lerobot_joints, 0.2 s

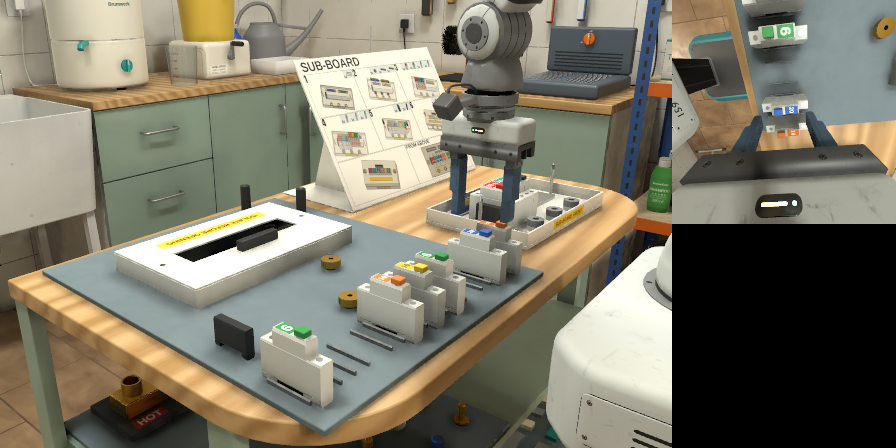R joints 11 10 142 0 28 -99, 368 -58 109, 0 0 -100, 100 -2 0, 62. Torso joints 506. Base. Camera -10 674 373, 62 -71 -34, -76 -65 -1
{"j1.pos": 10.6, "j2.pos": 10.4, "j3.pos": 142.0, "j4.pos": -0.5, "j5.pos": 27.8, "j6.pos": -99.2, "grip.pos": 56, "t1.pos": 506.5, "forward.pos": 0.0, "left.pos": 0.0, "turn_left.pos": 0.0}

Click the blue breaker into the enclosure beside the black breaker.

{"j1.pos": 10.6, "j2.pos": 11.4, "j3.pos": 141.9, "j4.pos": -0.5, "j5.pos": 26.9, "j6.pos": -99.2, "grip.pos": 56, "t1.pos": 506.4, "forward.pos": 0.0, "left.pos": -0.1, "turn_left.pos": 0.0}
